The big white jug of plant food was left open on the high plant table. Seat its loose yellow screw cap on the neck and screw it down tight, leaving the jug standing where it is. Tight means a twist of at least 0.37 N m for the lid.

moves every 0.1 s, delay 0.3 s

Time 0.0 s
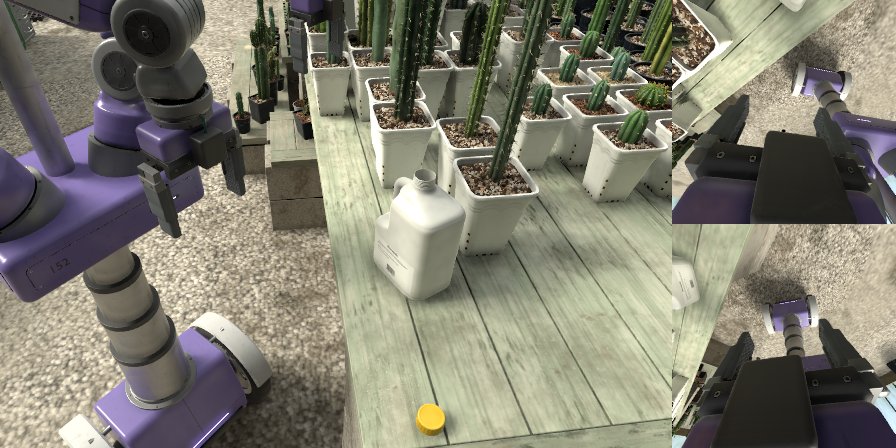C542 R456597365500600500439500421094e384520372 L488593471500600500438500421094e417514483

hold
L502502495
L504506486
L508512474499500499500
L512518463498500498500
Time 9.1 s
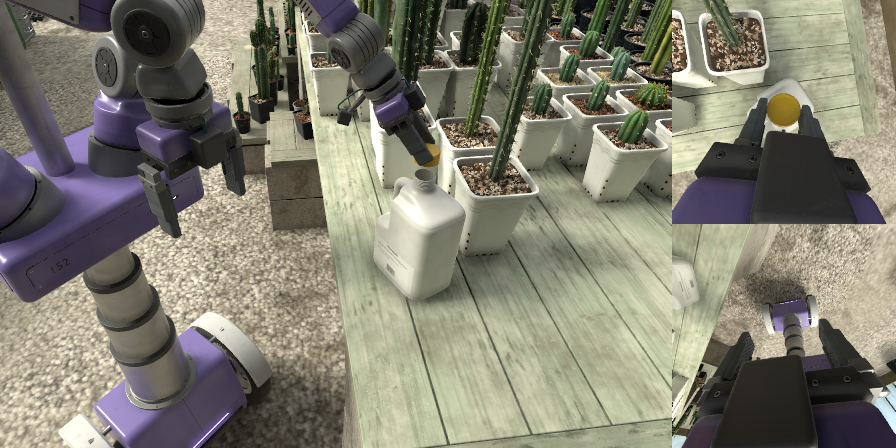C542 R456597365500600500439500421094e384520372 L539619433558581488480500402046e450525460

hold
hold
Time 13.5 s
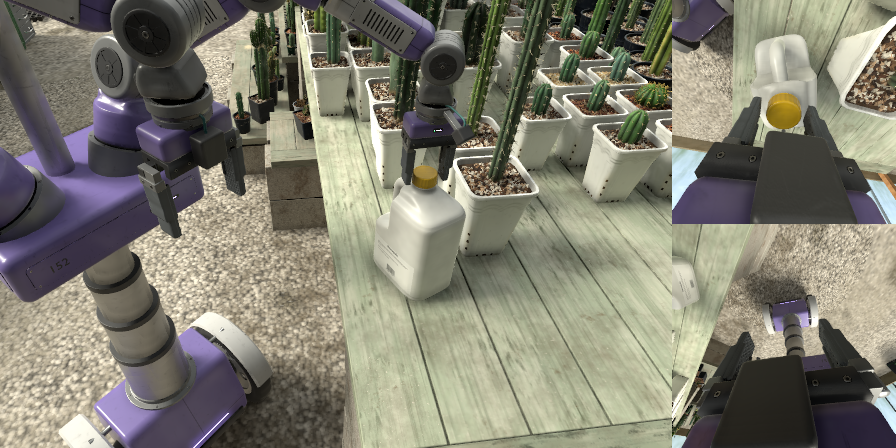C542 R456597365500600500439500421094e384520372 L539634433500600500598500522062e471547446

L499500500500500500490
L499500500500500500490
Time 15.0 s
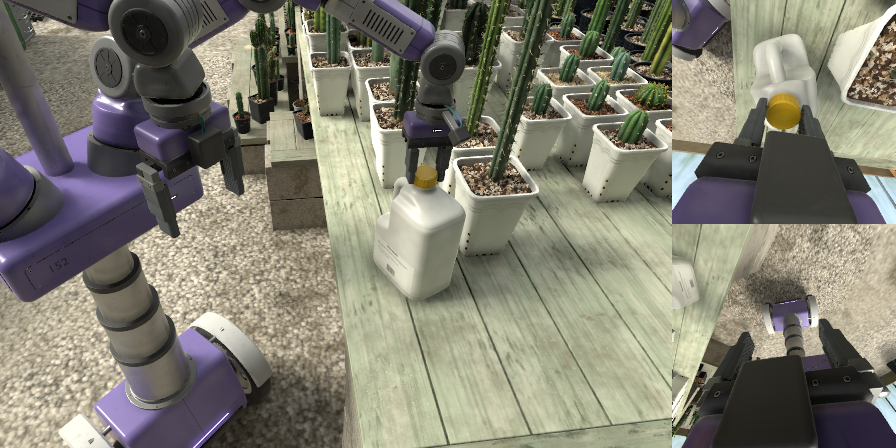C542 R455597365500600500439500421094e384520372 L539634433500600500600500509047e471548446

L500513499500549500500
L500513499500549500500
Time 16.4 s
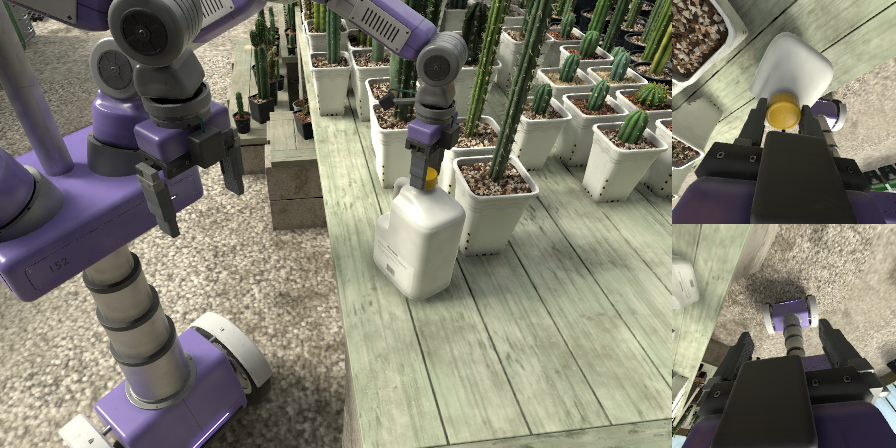C542 R455597365500600500439500421094e384520372 L539634433501600500432500427047e474550458

L499513499501549500500
L499513499500549501500
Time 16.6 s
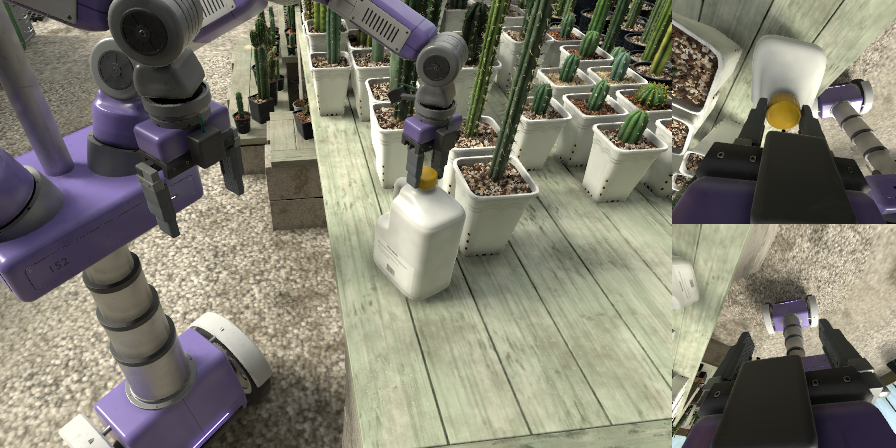C542 R455597365500600500439500421094e384520372 L539634433500600499407500463047e474551461

L499513499500549501500
L499513499500547500500
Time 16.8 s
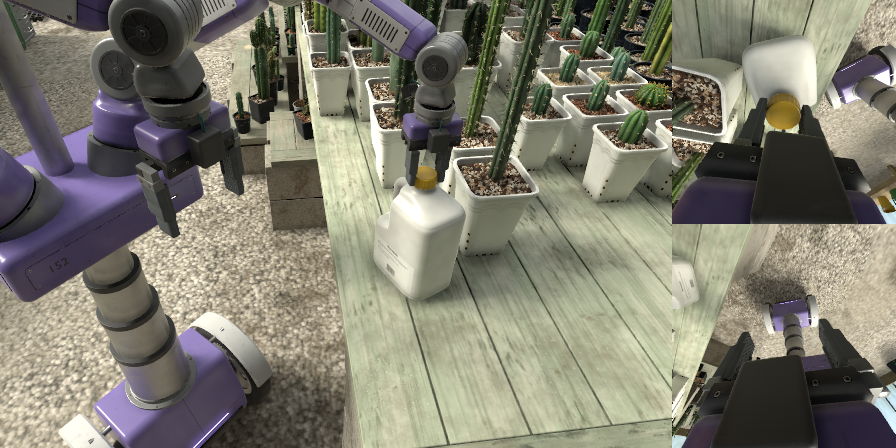C542 R455597365500600500439500421094e384520372 L539634433501600500401501489047e474551461

L499513499500543501500
L499513499500538501500
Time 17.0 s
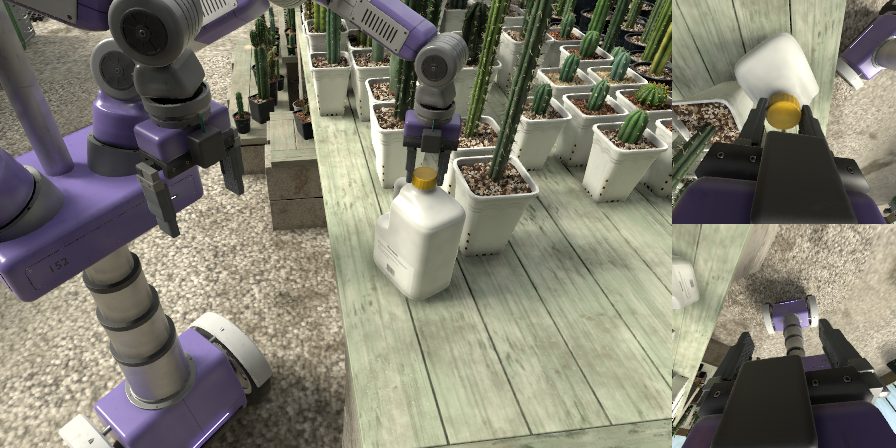C542 R455597365500600500439500421094e384520372 L539634433501600500403501525047e475552463

L499513499500532500500
L499513499500527501500
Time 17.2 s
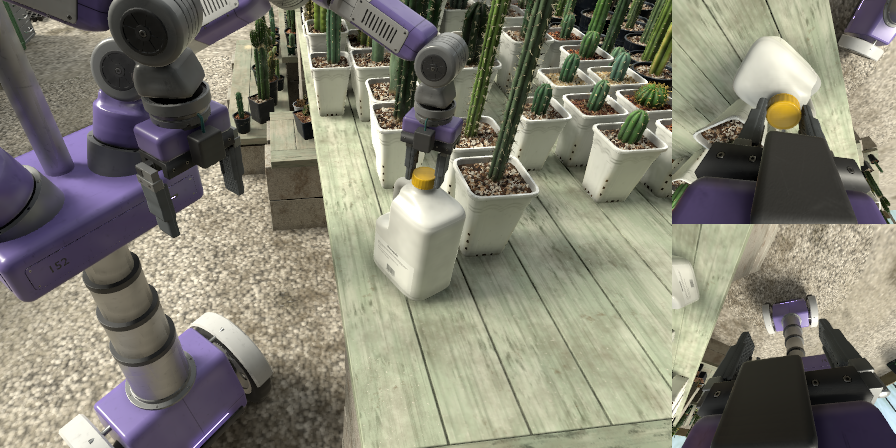C542 R455597365500600500439500421094e384520372 L539635433501600500417501556047e475553464

L499513499500523501500
L499513499500518501500
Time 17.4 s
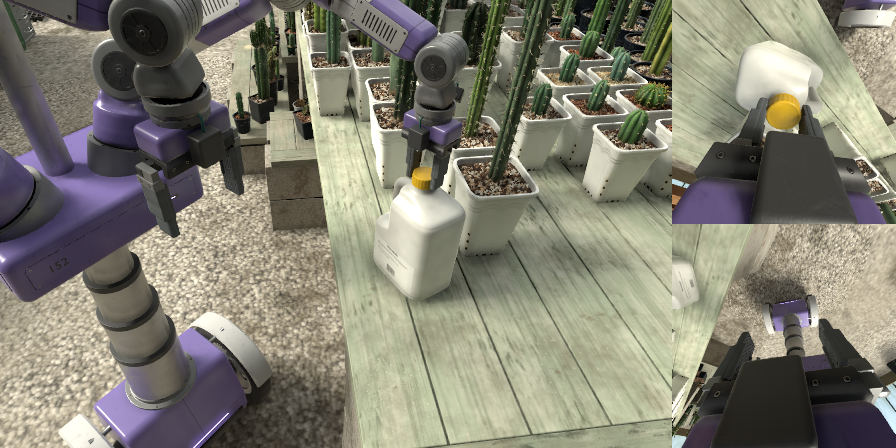C542 R455597365500600500439500421094e384520372 L539635433501600500441501580047e475554466

L499513499500513501500
L499513500500508501500
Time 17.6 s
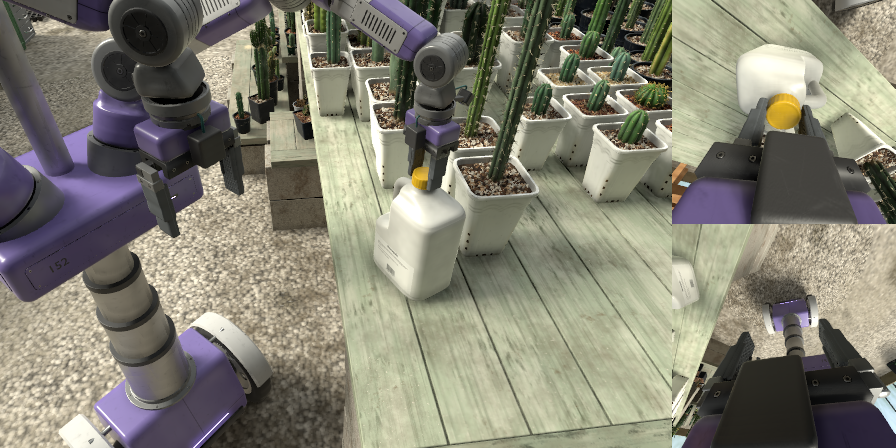C542 R455597365500600500439500421094e384520372 L539635433501600500455501589047e476554466

hold
hold
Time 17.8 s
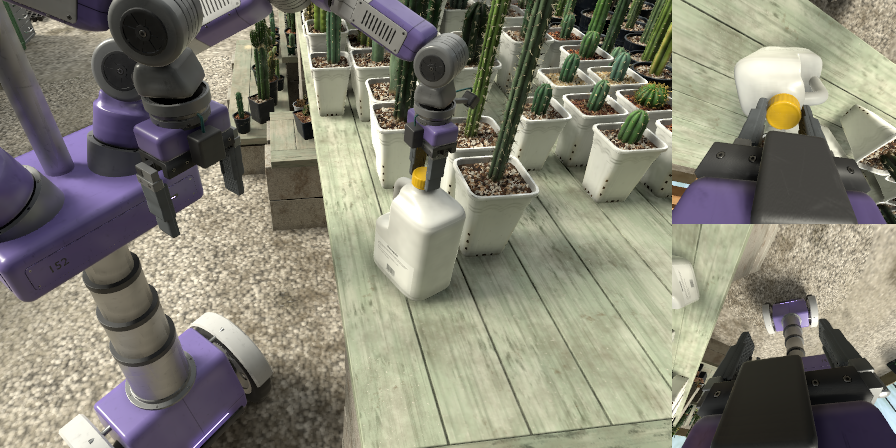C542 R455597365500600500439500421094e384520372 L539635433501600500465500594047e476554466

L499506500
L499501500500502501525
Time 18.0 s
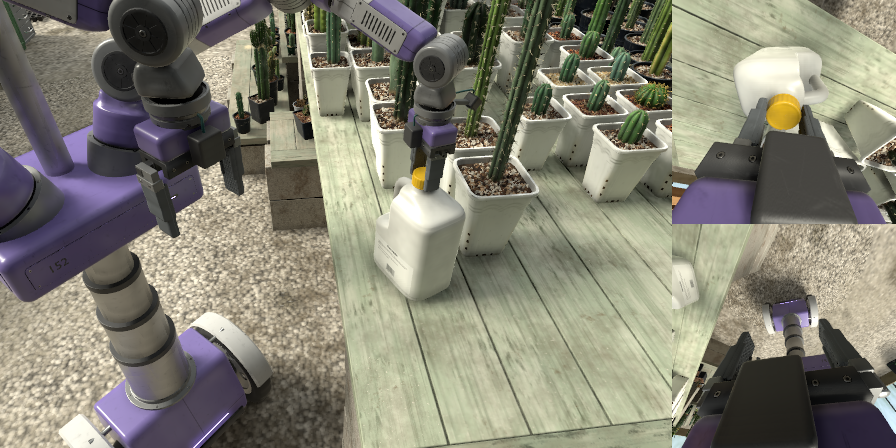C542 R455597365500600500439500421094e384520372 L539635433501600500467500595047e476554467

L500500500
hold
